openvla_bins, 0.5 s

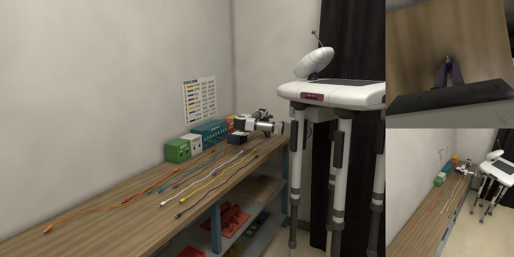R 590 59 2156, 32 77 56, 80 10 -60, 14. Base. Camera 668, -7 -96 -26

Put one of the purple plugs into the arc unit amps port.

120 87 121 126 100 121 0 128 128 128
